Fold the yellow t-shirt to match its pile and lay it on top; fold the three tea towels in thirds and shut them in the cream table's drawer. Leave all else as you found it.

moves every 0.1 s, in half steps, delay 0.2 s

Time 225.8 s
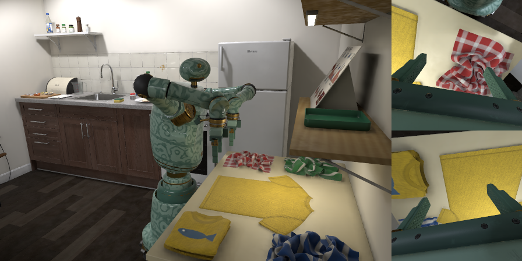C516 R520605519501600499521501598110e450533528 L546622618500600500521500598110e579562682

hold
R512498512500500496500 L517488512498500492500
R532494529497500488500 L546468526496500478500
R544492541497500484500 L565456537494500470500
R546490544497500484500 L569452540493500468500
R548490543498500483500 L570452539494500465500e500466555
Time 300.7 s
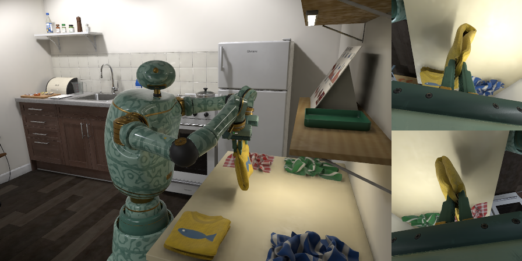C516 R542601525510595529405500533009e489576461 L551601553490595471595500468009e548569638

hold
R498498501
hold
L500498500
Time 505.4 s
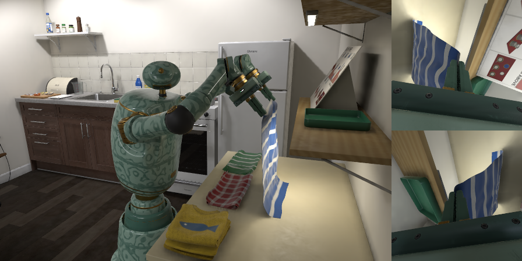C516 R558560502558578478427562528002e485553466 L583560568558578478573438472003e547543648

R450548516509500522500 L454550520508500521500
R448544517507502519500 L452546521507500519500
R448544517504502518500 L450544520507500519500
R448544517504500518500e488504488 L448542521507500519500
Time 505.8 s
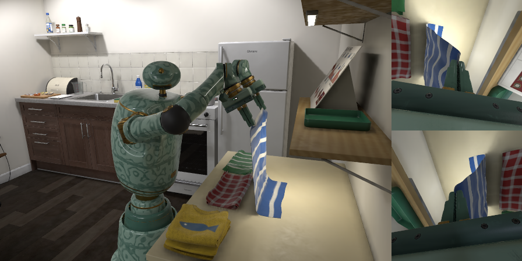C516 R549571506546587483419549531002e482552463 L574570571546587482581451469003e547543651

R446544517506500517500e491508491 L448544521506498517500
R446544517506500517500 L448544521508498516500
R446544517505500520500 L448544521509500518500
R446544517506500522500 L450544520508500521500
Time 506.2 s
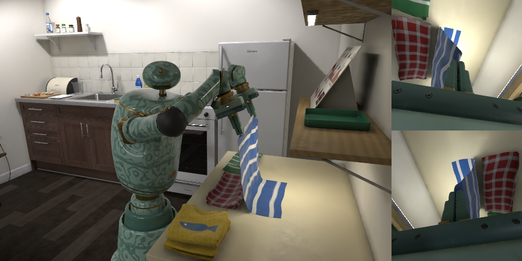C516 R539580509536592487414538533002e479554461 L563579575536592486586462467003e547544654

R448544517506500522500 L450546520509500522500
R448544517506500522500 L450546520509500522500
R448544517506502522500 L450544520508500521500
R448544517508502521500 L450544520507500519500
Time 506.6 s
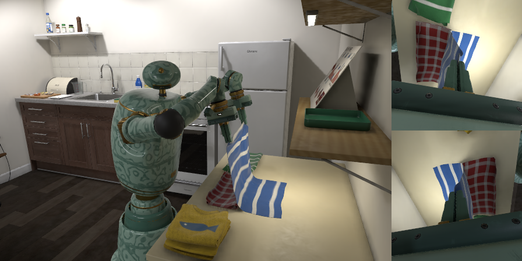C516 R528589513523597492409524534002e478555459 L553589579522597492591477465003e547545655

R446544517508500521500 L448544521507500519500
R446544517505500520500 L448544521507500519500
R448544517505500520500e501526493 L450544520507500519500
R450544516507500519500 L452544519507500519500
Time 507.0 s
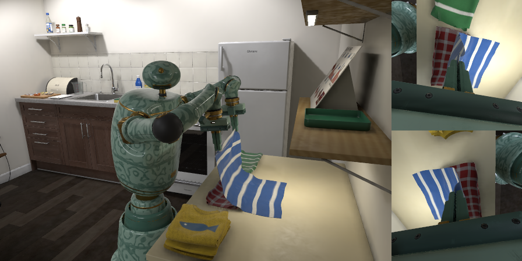C516 R518599517509600497407510535002e477558458 L543598583509600496593490465003e548549657

R450544516507500519500 L452544519507500519500
R450544516505500520500 L452544519507500519500
R450546516505500520500 L452546519508500521500
R452548515506500522500 L453548518508500521500
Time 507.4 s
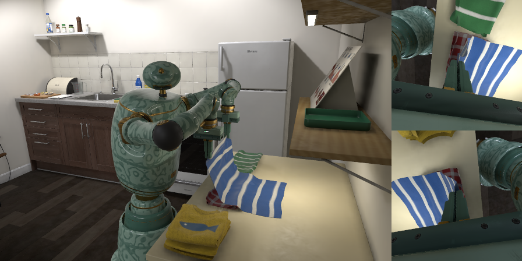C516 R509608521497600502407496536002e477564456 L533608586496600501593504464003e549553657

R453544514507500519500 L455544517509500518500
R469528509504500513500 L470528512506500513500
hold
hold
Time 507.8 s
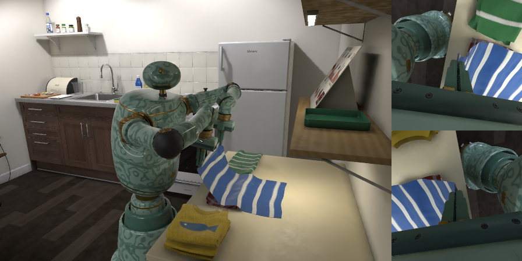C516 R501617524485599506408484535002e477570456 L525616589484599506592517465002e551558657

R496500500
hold
hold
hold
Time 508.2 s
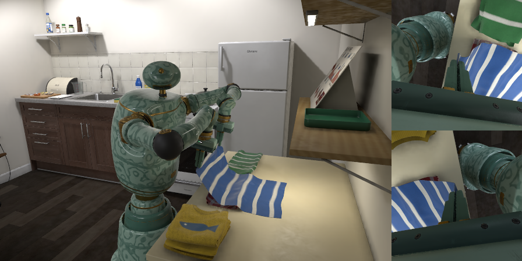C516 R500617524484599507408483535002e477570456 L525616589484598506592517465002e551558657

hold
hold
hold
hold
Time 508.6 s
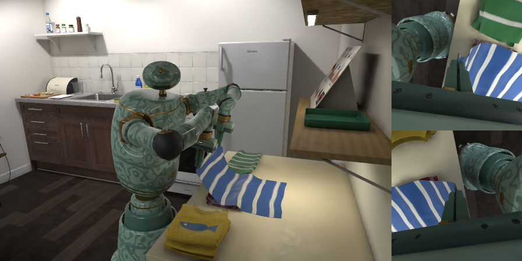C516 R500617524484599507408483535002e477570456 L525616589484598506592517465002e551558657

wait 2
R499524498500500504500 L501526502502500504500
R504548498502500508500 L505548502504500507500
R513548494503500510500 L513550498504500509500
R522532489503500512500 L522534494505500511500
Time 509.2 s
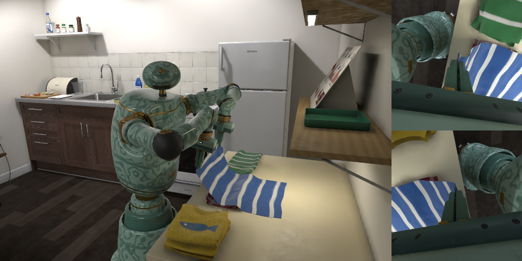C516 R500619524483598507408482535002e477571456 L525618589483598506592518465002e551560656

R535520485503500512500 L539520488503500512500
R550514480504500513500 L555514484503500512500
R558514478504498513500 L558514483506500513500
R554518478505498515500 L555518484507500514500
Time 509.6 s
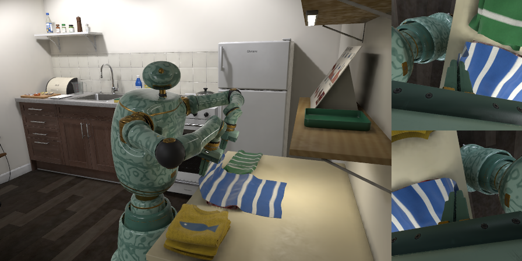C516 R507627521474596510410472534002e480578457 L532626587474596509590528466002e553567653

R548522481505500515500e526522521 L550522484508500516500
R547524482505500515500 L550526484507500514500
R542528482503500516500 L547528486507500514500
R539530483503500516500 L541530489505500515500
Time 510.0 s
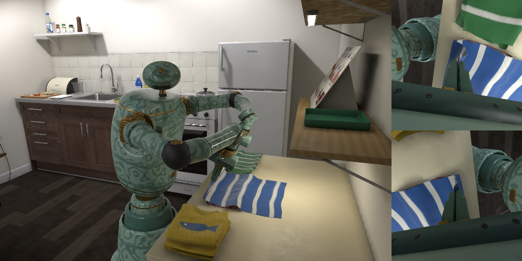C516 R519631517464592515414461533002e485582461 L543630583463592514586539468002e555571646

R535532485505500515500 L536534491505500515500
R531534487504500513500 L534534492506502513500
R528532489503498512500 L530532492506502513500
R523532489503498512500 L524532495506500513500
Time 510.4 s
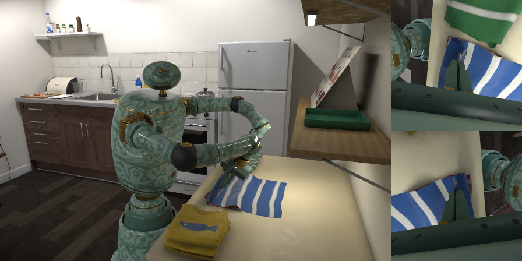C516 R527637514453586519419450531002e491586467 L552637579453586517581550470002e556577637

R518530491503500512500 L521530497505500511500
R514528493503500510500 L516528497504500509500
R511522495502498508500 L512522497504500507500
R507518496501500506500 L509520500503500505500e496524478
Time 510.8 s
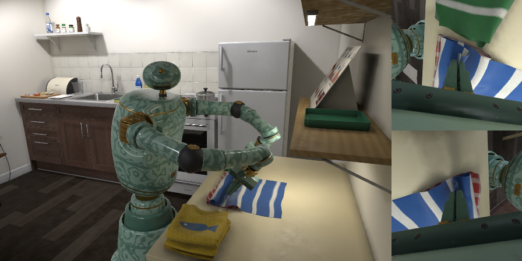C516 R532644512446581521424442529002e496589473 L557644577445581520576558471002e555582629

R503510496500500504500 L505510502502500504500e497518488
L501504502
hold
hold
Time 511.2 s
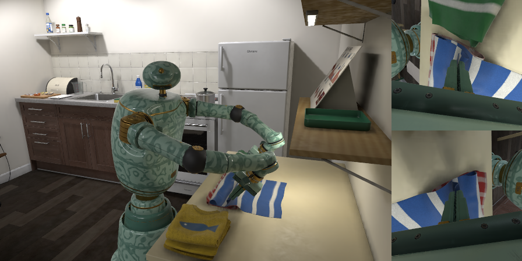C516 R534647511443579522426439528002e497591476 L558647577442579521574562472002e555585626

R497468499497500495500 L497468504499502494500
R493440499495500489500 L494440505497502488500
R485428501493498486500 L488428508496500487500
R478434504493498486500 L480432510496500487500
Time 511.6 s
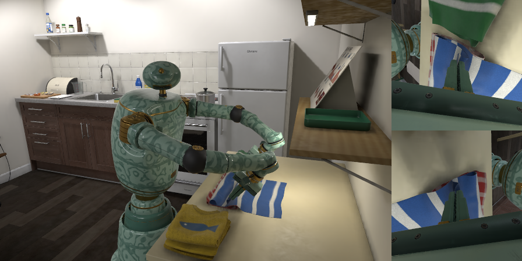C516 R534646511444580522425440528002e497589475 L558645577444580521575560472002e555584627

R467438510493500486500 L469438513495500485500
R453442514494500483500 L455442517494500483500
R438450519494500483500 L442450522493500481500
R431462523492500484500e460484464 L434460525493500481500
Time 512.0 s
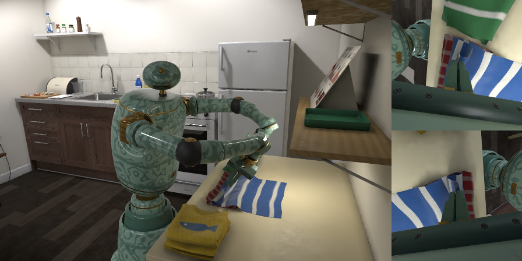C516 R529630513455588517418452531002e490578465 L553630579454587517582549469002e556572640

R429478524492500484500 L431476527494500483500
R429494524493500486500 L433492526495500485500
R431502523494498487500 L433500526496502487500
R433504522494498487500 L434504525496502487500
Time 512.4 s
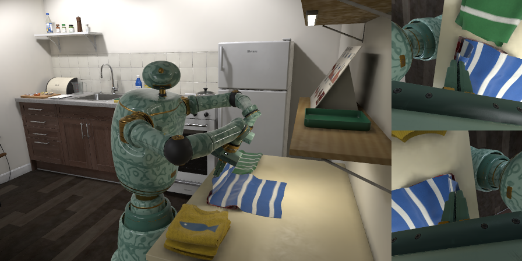C516 R515624518467594513413465533002e482576459 L540623584467594512588535467002e554567651

R438506519497500488500 L440506523497500488500
R444508518497500490500 L445508520496500491500
R453516514497500495500 L455516517
R461524512 L463524516
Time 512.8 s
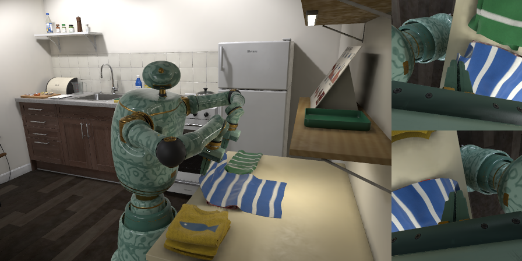C516 R504625523476596510410474534002e478577456 L529625588475596509590527466002e553567655

R469526510 L472528511
R477524507 L478524511502500499500
R486514503 L486514507
hold
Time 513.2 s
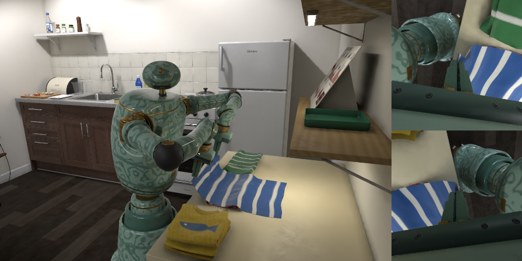C516 R496630526478597509409476535002e477580455 L520630591477597508591525465002e553570656

hold
R497500499
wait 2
R507486496 L508486498
R521466492 L522466494
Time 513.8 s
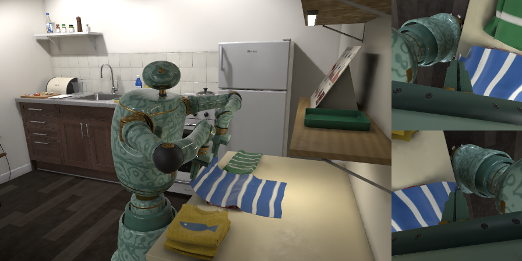C516 R495632526478597509409476535002e476581455 L519631592477597509591525466002e553571656

R531462487499500503500 L533462490500500500500
R539472483500500504500 L540472487501500502500
R547484482501500506500 L548484485503500505500
R552492479502500508500 L556492482504500507500
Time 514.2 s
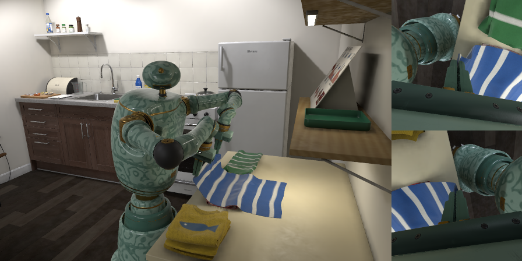C516 R500626524477597509410475535002e478576456 L524625590477597509591525466002e552566656

R557496479502500508500e516506510 L557496481504500509500
R558498478502500508500 L557498481504500509500
R556504477503498512500 L558504483504500509500
R552514479504498513500 L555514484505500511500
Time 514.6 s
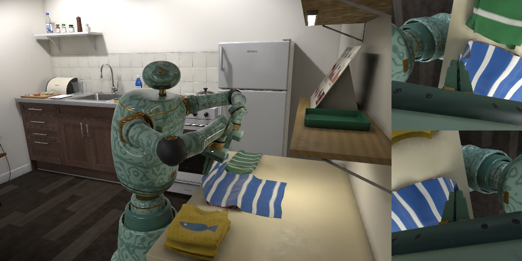C516 R511624520471595511411469534002e481576458 L536623585470595511589532466002e554567651

R548524481504500513500 L550526484506500513500
R547532482504500513500 L548532485506500513500
R543534483503500512500 L543536488506500513500
R537536484503500512500 L539536490506500513500
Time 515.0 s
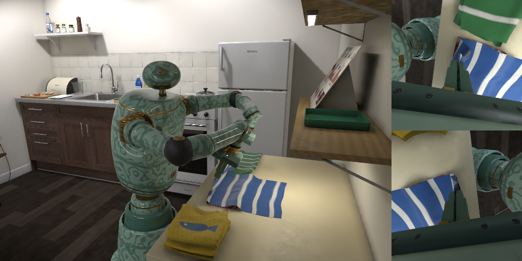C516 R522627516461591515415459532002e487579463 L547627581461591514585541468002e555570643

R533538486503500512500 L533538490505500511500
R530540488503500512500 L530538492505500511500
R523540489503500510500 L524540495504502509500
R518538491503500510500 L520540495504500509500
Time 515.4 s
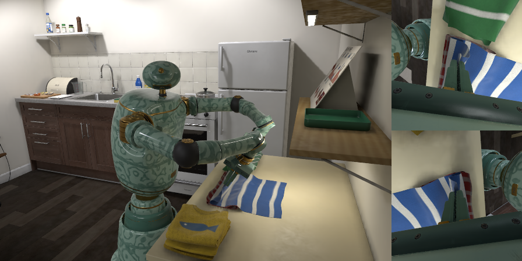C516 R530635513453586519419450531002e493583469 L555634578453586518581550470002e556576635

R513536494502498508500 L516536497504500507500
R511534495501498506500 L511532499503500505500
R506530495500500504500 L506528499503500505500
R503524496500500504500 L504526500
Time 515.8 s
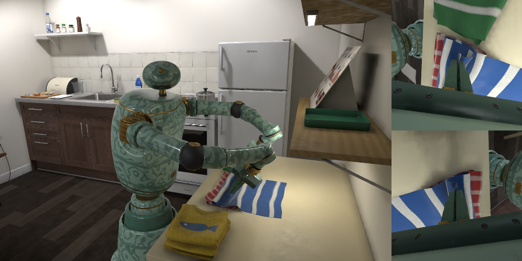C516 R534643511447583521423444529002e496588474 L559642577447583519577556471002e555581629

R501516497 L503518501503502501500
R499508498
hold
hold
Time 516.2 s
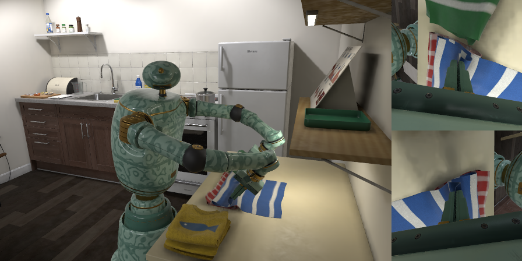C516 R535647511445581521424441528002e497590476 L560647576445581521576558471002e555584626

R486484503496500495500 L487484506499500494500
R475468508494500487500 L477466511496500487500
R465456510494500483500 L467456514494500483500
R461456512494500483500 L464456513494500483500
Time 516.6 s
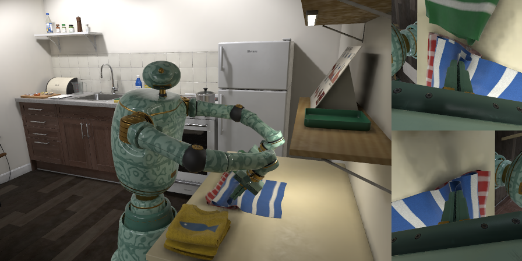C516 R534645511448583520422444529002e495588472 L559645577448583520578556471002e555581631

R461458512492500484500 L462458514494500483500
R460458513492500484500 L461456517494500483500
R455454513494500483500e469478468 L460452518495500485500
R453452514495500485500e471478472 L457452517495500485500
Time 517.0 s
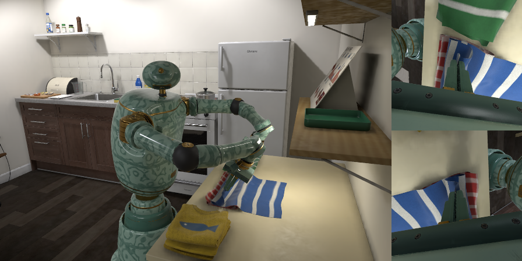C516 R527636514459590516416457532002e488582464 L551636579460590516584543468002e555574642

R453458514493500486500 L454460516495500485500
R452468517493498486500 L453468518495500485500
R451480517495498489500 L450478520497500488500
R446492517496500493500 L447490519496500493500
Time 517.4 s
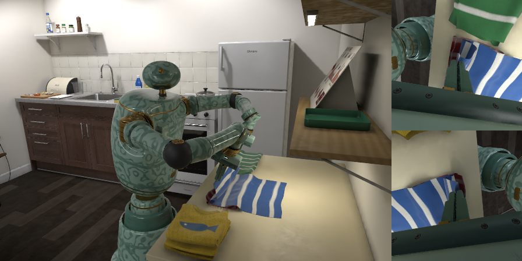C516 R519628517469594512412467534002e483579460 L544628582469594512588533467002e554569648

R446498517497500495500 L449496518497500495500
R448500517498500496500 L449498518498500496500
R450502516 L452502519
R456506515501500502500 L455506517501500502500
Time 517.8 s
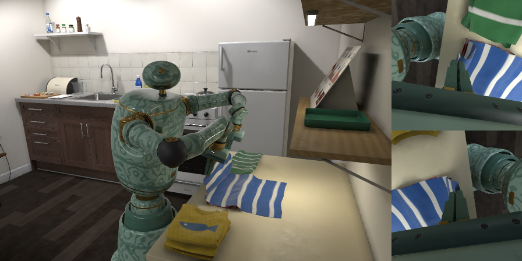C516 R507625521476597509409475534002e479577457 L532625587476597509590526466002e553566654

R462512514501500506500 L462512514503500505500
R465518510502500508500 L467518514504500507500
R471518510502500508500 L472520511504500507500
R478516506 L478516509503500505500
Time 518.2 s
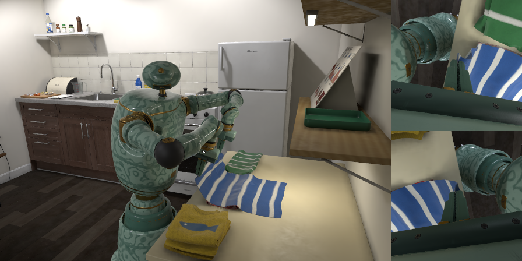C516 R499627524474596510410473534002e478578456 L524627590474596510590528466002e553568656

R488510503501500502500 L487508506
R494502501
hold
hold
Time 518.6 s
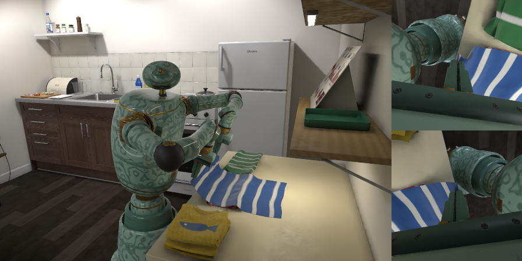C516 R496630526472595511411470534002e477580456 L520629591471595511589531467002e553569656

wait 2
R514490493499500498500 L515490495499502498500
R531482487498500496500 L532482489497502495500
R541482484497500495500 L542482486499500494500
R544488485e510498506 L547488486
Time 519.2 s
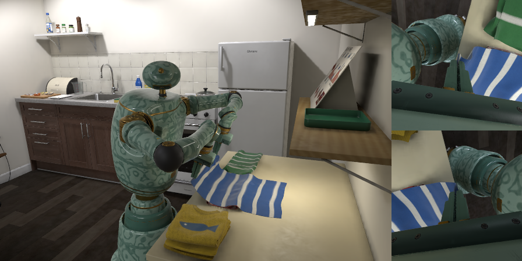C516 R498629525472595511411470534002e477578456 L522628591472595511589530466002e553568655

R543496483 L546496484
R543504483500500504500 L544504485501500502500
R539518485502498508500 L540518487504500507500
R536530487503500510500 L537530489504500509500
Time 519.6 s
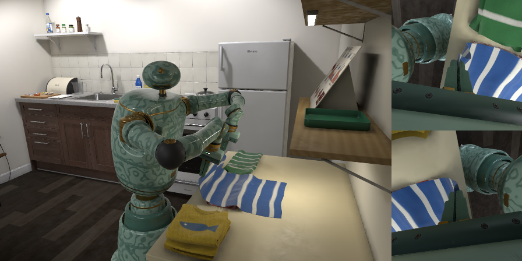C516 R507627521474596511410472534002e480578457 L532627587473596510590529466002e553568653

R533536486503500512500 L535536490505500511500
R531536487503500512500 L533536490505500511500
R531534487503500512500 L531536491503500512500
R530534488503500512500 L531534491503500512500
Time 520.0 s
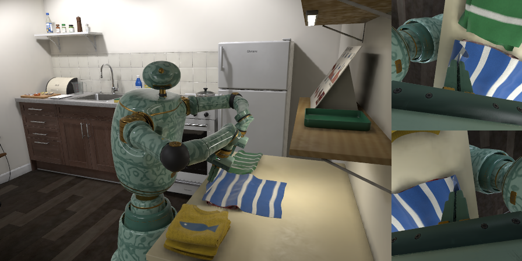C516 R515633518465593513413463533002e483583460 L539633584465593513587537467002e555573648

R531532490503500512500 L531532491505500511500
R530530488503498512500 L531530490505500511500
R528528489503498512500 L529526490505502511500
R526526489503500512500 L528524493506500513500
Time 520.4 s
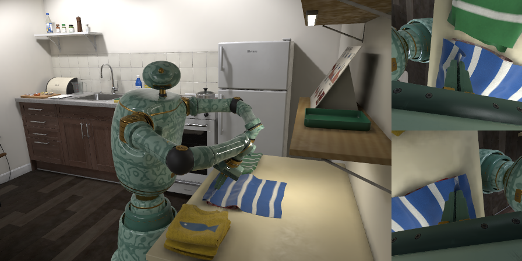C516 R521640516457589516417454532002e487587464 L546640582457589516583546469002e555578642

R524522490503500512500 L526522494505500511500
R523518489503500512500 L525520492504500509500
R522514489502500508500 L523514493504500507500
R521512492503500505500 L522510494503500505500
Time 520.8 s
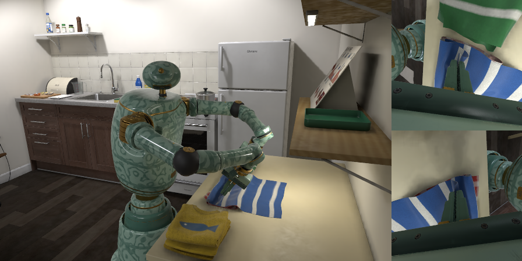C516 R527645514449584519421446530002e492589470 L551645579449584519579554470002e556582635

R518508491502500504500 L519508497503500505500
R514506493500500504500 L516508497
R507504496
L503500501
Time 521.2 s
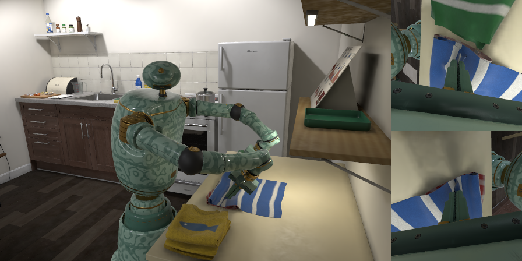C516 R531647512446581522424442529002e495590474 L556647578445581520576558472002e555584629

R497500499
hold
hold
hold
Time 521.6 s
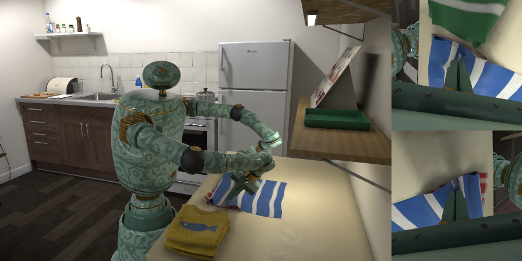C516 R532648512445581521424441529002e496590474 L557647577445581520576558472002e555584629

R499500498 L501500502
R506502495 L508502498
R514504493500498500512 L516504497501502502512
R516504492 L518502496
R515502495500500500516 L516500497500500500521
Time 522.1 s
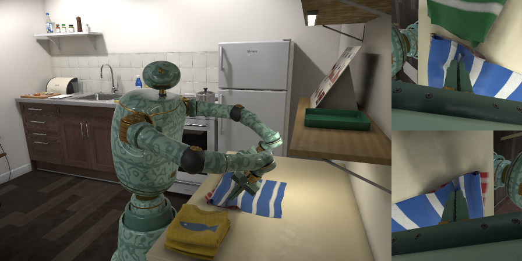C516 R534648511445581521424441529011e497591475 L558648577445581521576559471005e555585627

R520498495 L519496493
R527494491500500500508 L526494489500500500508
R532492489499500498500 L532492489501500497500
R538490486497500495500 L538490486499500494500
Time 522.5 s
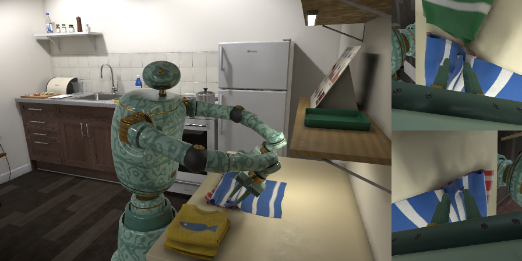C516 R538648510445581521424441528035e500590479 L563647575445581521575559471034e554585622

R545486483495500489500 L546486484497500488500
R550484480494500483500 L552484483494500483500
R562482476490500476500 L563482478492502475500
R570482475488500470500 L569482477490502471503e495496476
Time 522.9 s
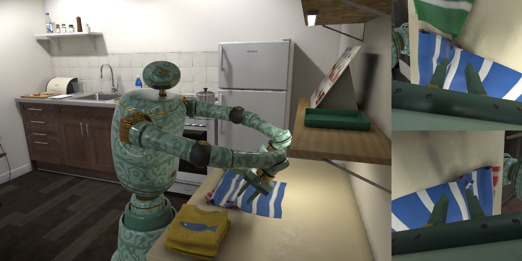C516 R548645506451585519421447530035e504588485 L573645572450585519579553470034e553584615

R574486473489500468500 L574486477489500468500e496498478
R572494474489500468500 L574494477489500468500
R567502474489500468500 L572500478489500468500
R562510476487500469500 L564510480489502468500
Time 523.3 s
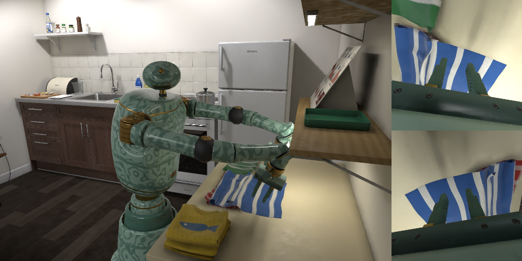C516 R563643500470595512412468534035e507585491 L588643567470595512588533467037e551583609

R555516480487500469500 L556516483489502468500
R544520485490498469500 L546520489490502469500
R530522488491500473500 L531520491489500474500
R516520492492500479500 L517518494492500479500
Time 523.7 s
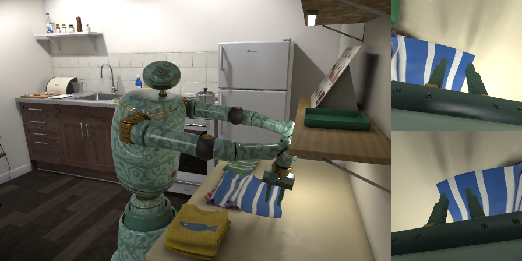C516 R574646495490599504407490535035e507586491 L599646563490599504593510464037e551583610

R508510498 L507510496
R503502501500500496500 L502502499498500496500
L500500500
hold
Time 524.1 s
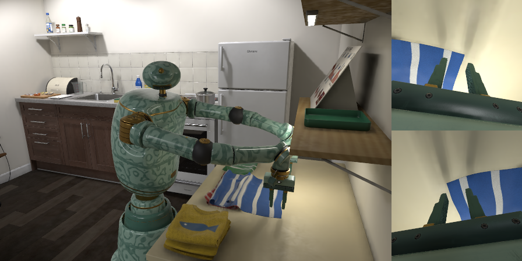C516 R576649494500600500406500535035e505588487 L602648562499600501593501464037e553584614

hold
hold
R496498502
hold
hold
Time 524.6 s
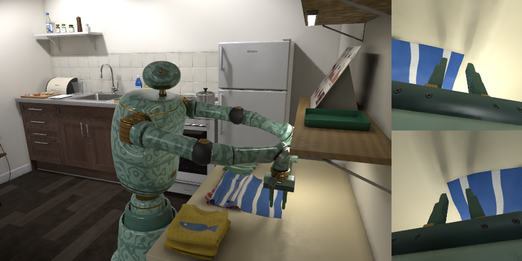C516 R576649494500600500407500536035e504588487 L602648562500600500593501465037e553584615

hold
R480478510500500500496 L476480501499500498494
R462462518500500500491 L453462499499500498488e515468553
R447460524 L437460499e513464554
